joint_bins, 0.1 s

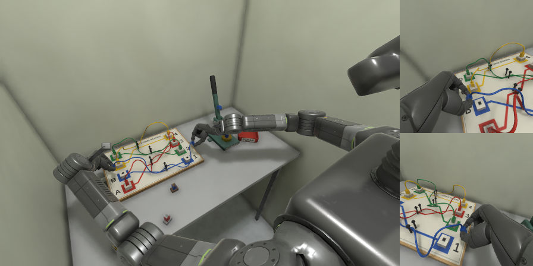R joints 69 29 -79 91 32 -48 84, 597 -7 91, 14 46 -88, 99 -2 15, 1, tips 16 36 124, 16 59 125, 7 45 63, -10 43 56, -22 42 51. L joints 48 21 10 64 40 -75 -7, 649 354 92, 8 -41 -91, -100 -5 -7, 1, tips 16 -35 124, 16 -58 125, 7 -45 63, -10 -43 56, -22 -42 51. Torso joints 257. Base. Camera 41 331 674, 65 -43 -63, -54 -84 1

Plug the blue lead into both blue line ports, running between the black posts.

121 128 133 128 129 138 132 0 128 128 128 128 128 128 128 128 128 128 128 128 128 128 128 131 128 133 118 135 125 128 0 128 128 128 128 128 128 128 128 128 128 128 128 128 128 128 128 128 128 128
